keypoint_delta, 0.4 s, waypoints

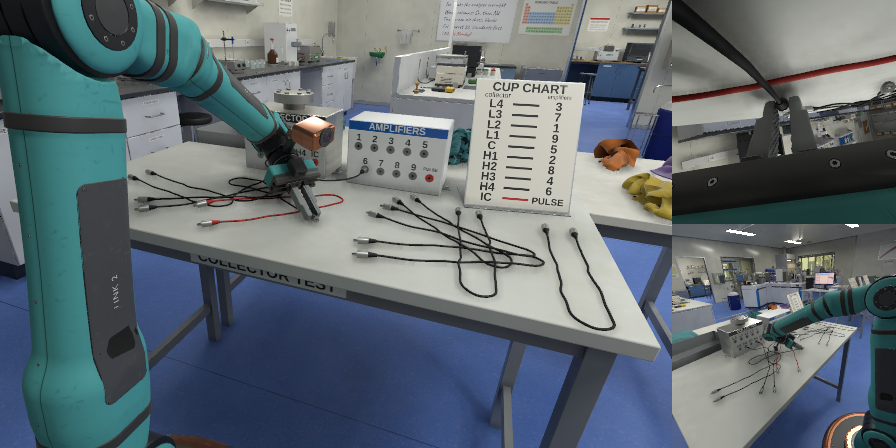R -42 346 781, 47 59 -66, 81 0 58, 13. Camera 364, 1 43 90, 100 -3 0

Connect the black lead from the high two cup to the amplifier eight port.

R511450490558509556527509551
